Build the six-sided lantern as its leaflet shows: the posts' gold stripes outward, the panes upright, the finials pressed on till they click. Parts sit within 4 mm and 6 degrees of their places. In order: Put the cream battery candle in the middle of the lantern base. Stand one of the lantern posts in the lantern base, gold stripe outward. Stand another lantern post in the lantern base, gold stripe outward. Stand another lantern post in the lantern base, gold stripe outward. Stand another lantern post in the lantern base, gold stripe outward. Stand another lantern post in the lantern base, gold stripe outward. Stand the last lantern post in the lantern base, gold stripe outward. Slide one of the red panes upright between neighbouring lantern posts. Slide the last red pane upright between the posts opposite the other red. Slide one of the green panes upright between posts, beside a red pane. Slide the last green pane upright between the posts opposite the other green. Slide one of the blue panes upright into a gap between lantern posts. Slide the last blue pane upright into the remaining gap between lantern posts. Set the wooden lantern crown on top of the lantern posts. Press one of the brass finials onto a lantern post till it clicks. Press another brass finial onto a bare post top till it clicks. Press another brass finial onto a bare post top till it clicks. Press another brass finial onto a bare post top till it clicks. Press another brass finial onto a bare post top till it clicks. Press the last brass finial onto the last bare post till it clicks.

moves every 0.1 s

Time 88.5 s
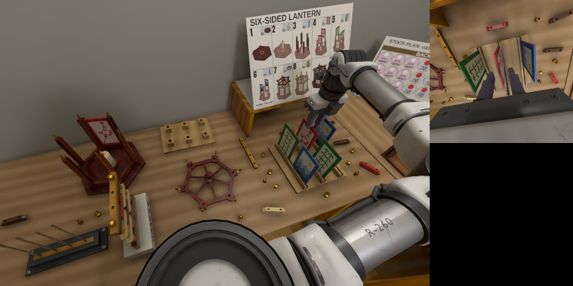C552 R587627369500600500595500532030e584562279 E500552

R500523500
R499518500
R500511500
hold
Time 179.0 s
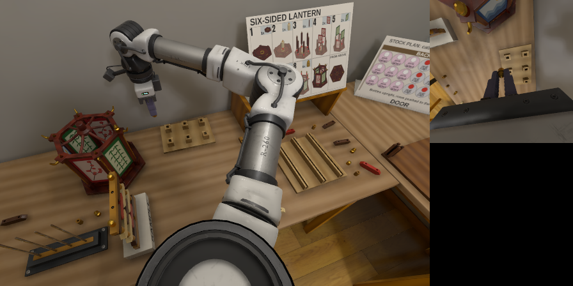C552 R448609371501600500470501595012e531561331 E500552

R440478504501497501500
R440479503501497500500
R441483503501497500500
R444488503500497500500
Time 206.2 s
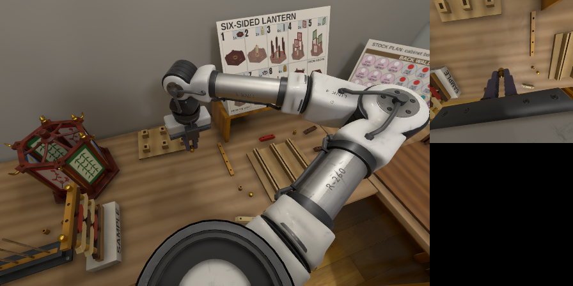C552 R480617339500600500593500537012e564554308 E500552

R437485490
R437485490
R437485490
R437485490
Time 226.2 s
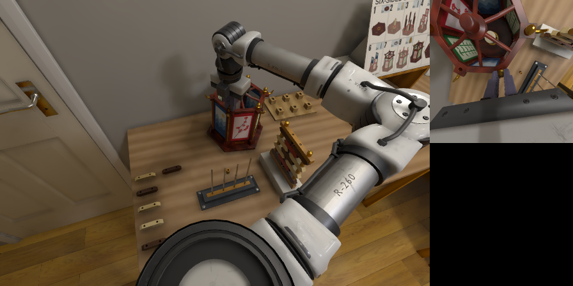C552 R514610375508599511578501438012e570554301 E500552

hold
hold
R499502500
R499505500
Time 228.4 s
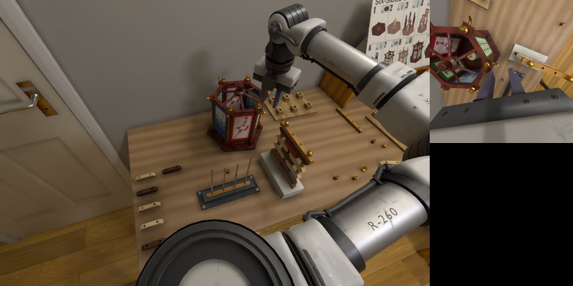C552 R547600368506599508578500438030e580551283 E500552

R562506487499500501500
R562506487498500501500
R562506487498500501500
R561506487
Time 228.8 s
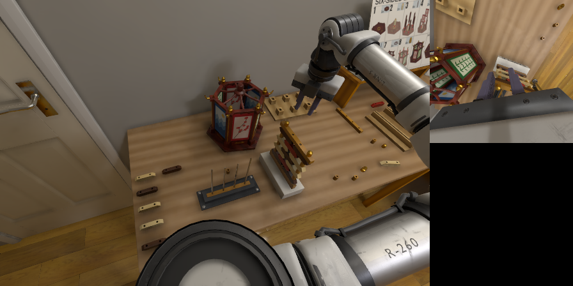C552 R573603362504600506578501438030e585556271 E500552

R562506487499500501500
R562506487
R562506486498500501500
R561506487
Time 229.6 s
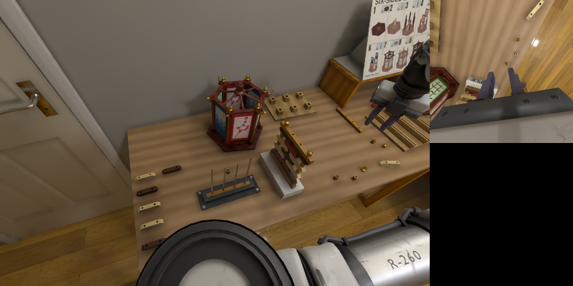C552 R624609350501600502579501439030e587561267 E500552

R553528489499500500500
R545539491499500500500
R535549494
R523556497
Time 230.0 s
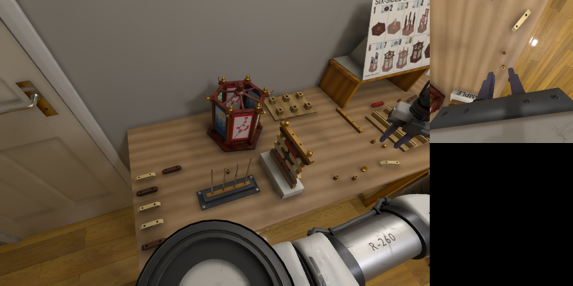C552 R642626346499600500579501439030e586568275 E500552

R513558498
R505552500
R501544501
R499533501
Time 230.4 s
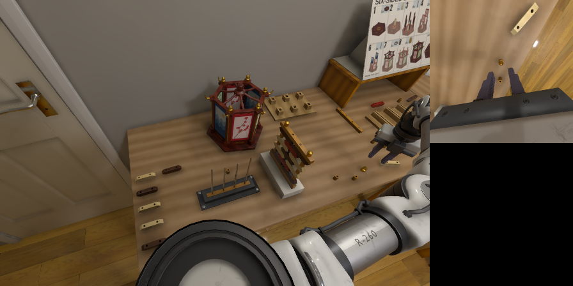C552 R644647345500600500579500439030e585579278 E500552

R499523501500500500500
R500513501
R500506500
R500502500
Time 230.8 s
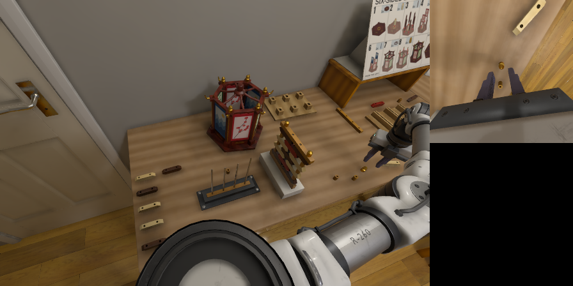C552 R644652345500600500579500439030e584583279 E500552

hold
hold
R500506500
R500513500
R500519500
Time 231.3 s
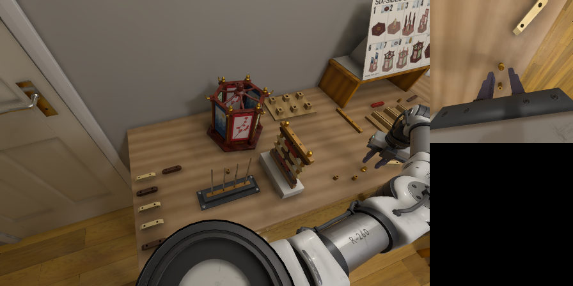C552 R644654346500600500579501439030e583584280 E500552

R500520500
R500517500
R500511500
R500505500
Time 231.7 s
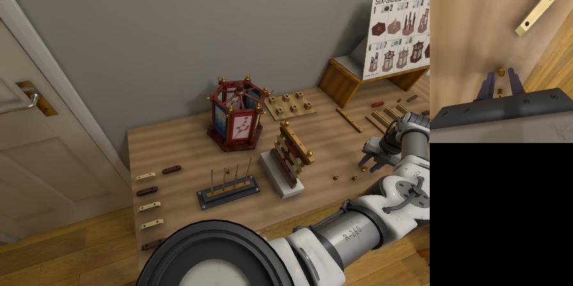C552 R644661346500600500579501439030e582588282 E500552

hold
hold
R500500500500500500470
hold
hold
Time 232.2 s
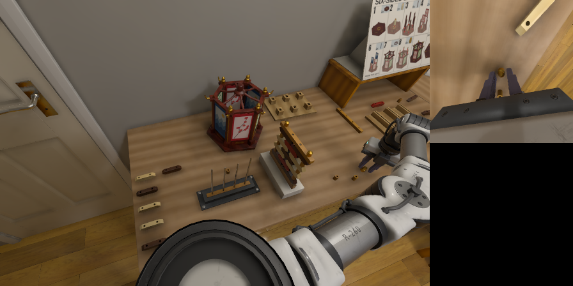C552 R644662346500600500579500439016e582588282 E500552

hold
hold
hold
R500499500
R500490500
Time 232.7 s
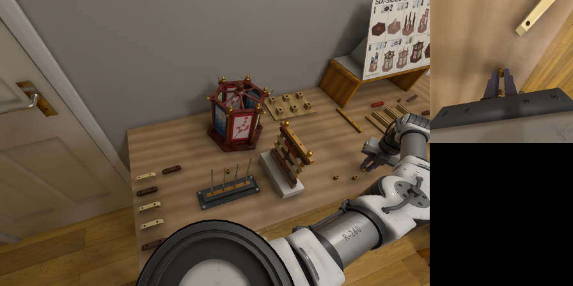C552 R644661345500600500579500439012e582588282 E500552

R500478500
R500463500
R500451500
R500442501
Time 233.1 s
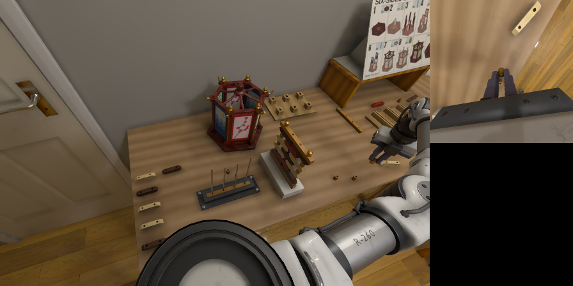C552 R644644346500600500579500439012e584581278 E500552

R499438501
R493436502
R485438505
R473445509
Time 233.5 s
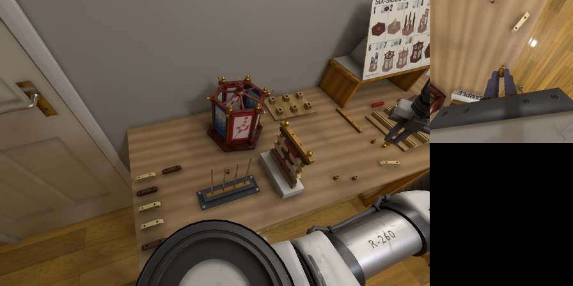C552 R640618347500600501579500439012e585567276 E500552

R463453512
R452465515e502485491
R445476518
R441487520
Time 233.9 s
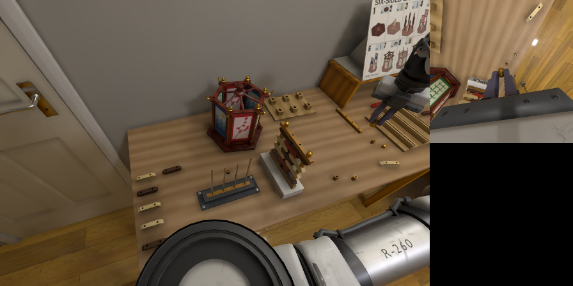C552 R619605354501600500579500439012e586560271 E500552

R439492520
R438495520
R438496520
R438496521500501501500
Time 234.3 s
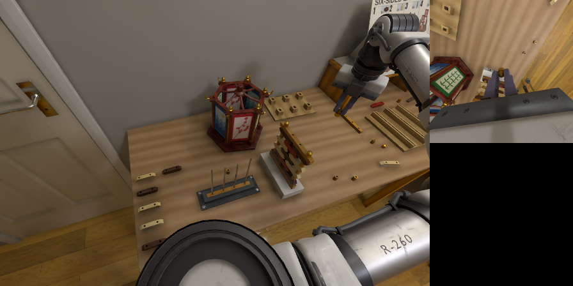C552 R594603363501600500579500439012e585558273 E500552

R438495521
R438495520
R439495520
R439495520
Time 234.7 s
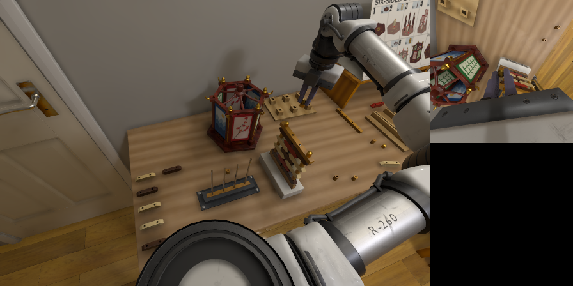C552 R568600371500600500578500438012e582556282 E500552

R439496520
R439496519
R439495519
R439495520
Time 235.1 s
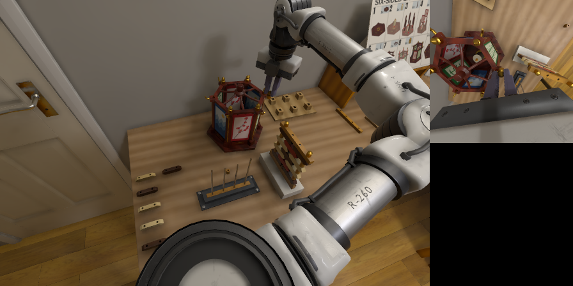C552 R542598380500600500578500438012e574553294 E500552

R439495520
R439496520e471499535
R440498520500501500500e468501535
R442502519
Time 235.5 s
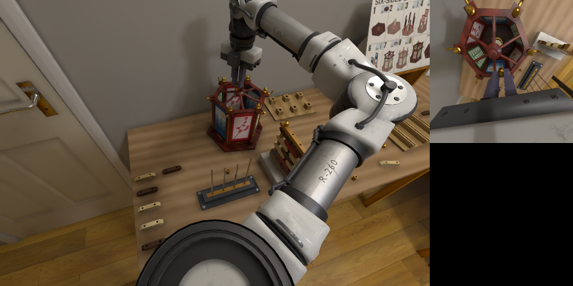C552 R517597389500600500578500437012e562552309 E500552

R446506517
R458513513
R471519509
R485519505
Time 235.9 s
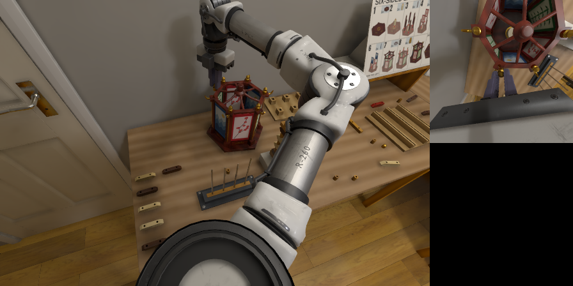C552 R501603394500600500578500437012e551554319 E500552

R495516502
R500508500
R500503500
R500500500
hold
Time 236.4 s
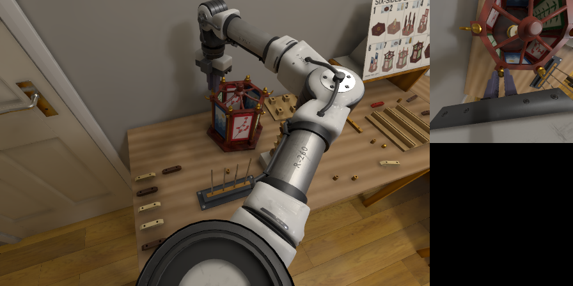C552 R500606394500600500578500437012e551556320 E500552

hold
R500501500
R500503500499500501500
R500505500
R500506500
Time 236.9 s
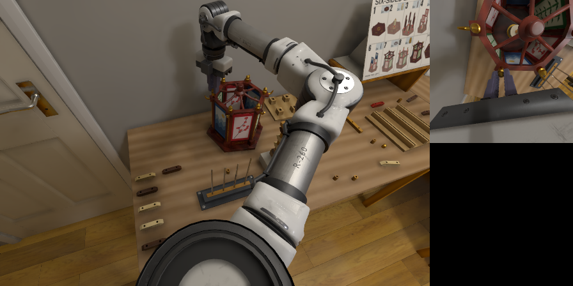C552 R500608394499600499578500437012e551557320 E500552

R500507500
R500508500
R500509500
R500510500
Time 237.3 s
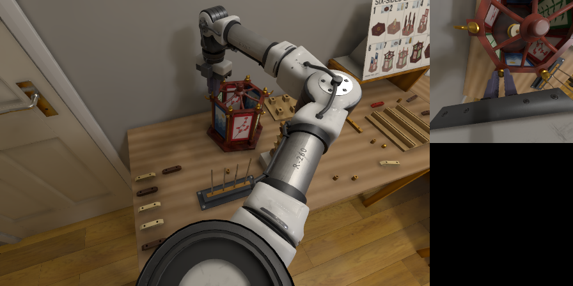C552 R500610394499600500578500437012e551558320 E500552

R500511500
R501514500
hold
hold
R500506500
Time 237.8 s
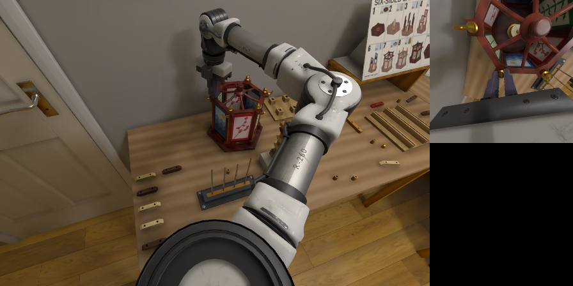C552 R500611395499600500578501437012e552559321 E500552

R500501500
R500498500
R500495500
R500494500
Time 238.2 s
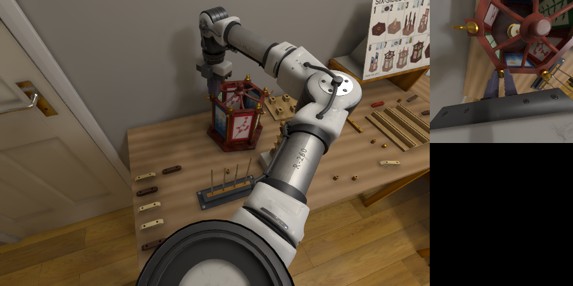C552 R500611394499600499578500437012e551558320 E500552

hold
hold
R500502500
R500505500
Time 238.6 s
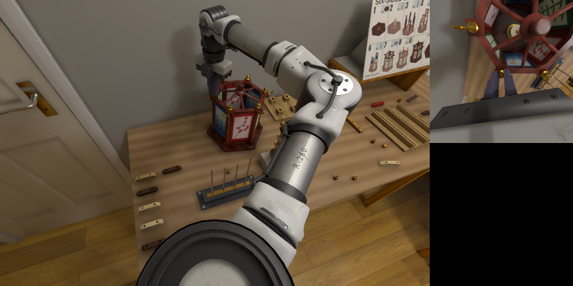C552 R500610394499600499578500437012e551558320 E500552

hold
R500501500
hold
hold
R500501500500500500522
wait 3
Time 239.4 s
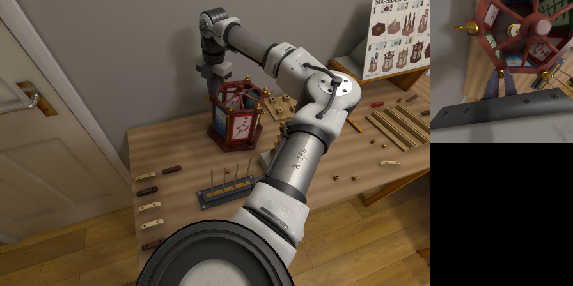C552 R500611394499600499578500437017e551558320 E500552

hold
hold
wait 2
R500495500
R500485500
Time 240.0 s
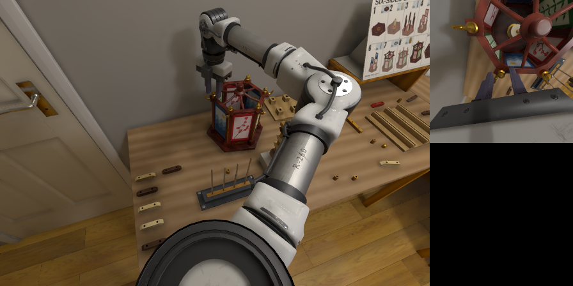C552 R500611394499600499578500437034e551558320 E500552

R500472495
R500461486
R501458473
R501462459
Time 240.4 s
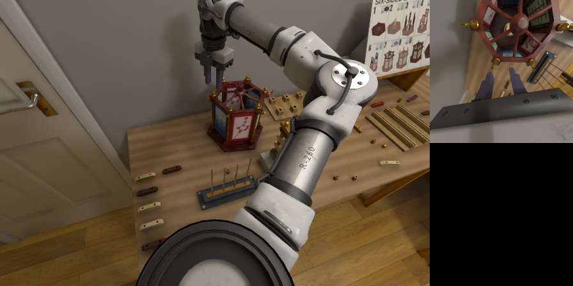C552 R500596388499600500578500437034e554550317 E500552

R501469452500500499500
R500475450500500499500e523488474
R500480455e519491477
R500485462
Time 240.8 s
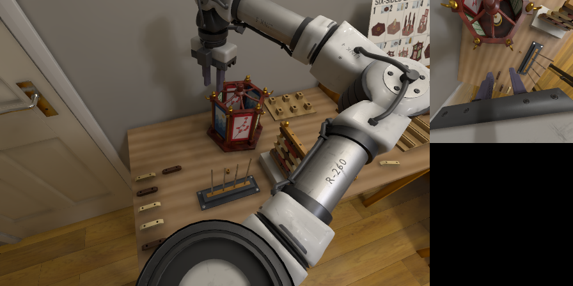C552 R500585369500600501578500437034e563544306 E500552

R501489471
R500492480
R500495489500500500500
R500498495
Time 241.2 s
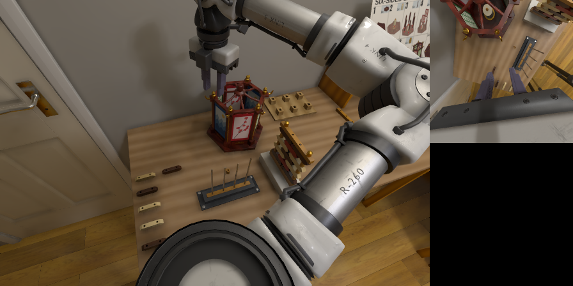C552 R500582359501600501578500437034e566542300 E500552

hold
hold
hold
hold
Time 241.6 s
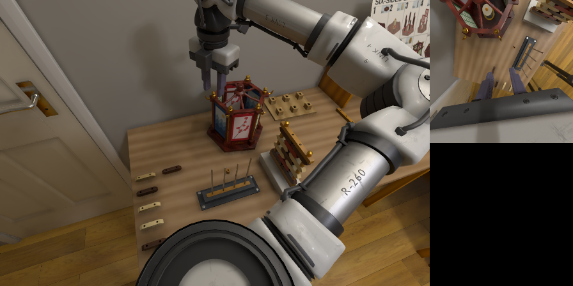C552 R500581359501600501578500437034e566541300 E500552

hold
hold
hold
hold
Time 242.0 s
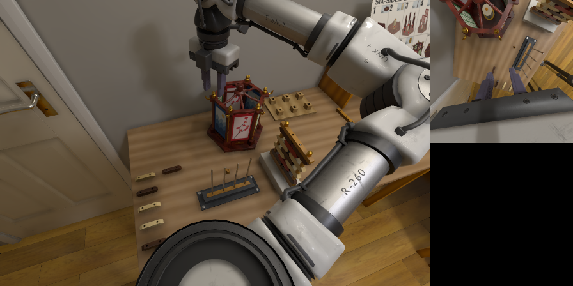C552 R500581359501600501578500437034e566541300 E500552

done
